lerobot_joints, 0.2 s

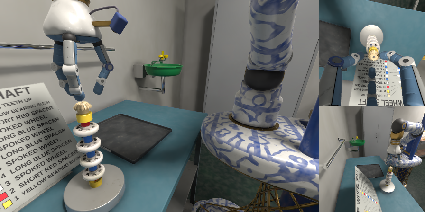R joints -85 52 -76 69 52 93 -49, 413 409 267, 0 3 -100, 36 93 3, 40, tips 0 -28 147, 24 14 147, -24 14 147. Torso joints 535. Base. Camera 147 603 338, 41 -85 -34, -90 -44 1
{"j1.pos": -84.7, "j2.pos": 51.6, "j3.pos": -76.5, "j4.pos": 68.6, "j5.pos": 51.6, "j6.pos": 92.8, "j7.pos": -49.4, "grip.pos": 28, "thumb_x.pos": 0.0, "thumb_y.pos": -27.6, "thumb_z.pos": 146.9, "index_x.pos": 24.4, "index_y.pos": 14.2, "index_z.pos": 147.0, "middle_x.pos": -24.1, "middle_y.pos": 14.1, "middle_z.pos": 146.6, "t1.pos": 534.6, "forward.pos": 0.0, "left.pos": 0.0, "turn_left.pos": 0.0}

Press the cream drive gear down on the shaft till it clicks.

{"j1.pos": -89.4, "j2.pos": 45.5, "j3.pos": -79.8, "j4.pos": 79.8, "j5.pos": 53.4, "j6.pos": 87.8, "j7.pos": -55.7, "grip.pos": 28, "thumb_x.pos": 0.0, "thumb_y.pos": -27.6, "thumb_z.pos": 146.9, "index_x.pos": 24.5, "index_y.pos": 14.2, "index_z.pos": 146.9, "middle_x.pos": -24.4, "middle_y.pos": 14.1, "middle_z.pos": 146.6, "t1.pos": 535.7, "forward.pos": 0.0, "left.pos": 0.0, "turn_left.pos": 0.0}
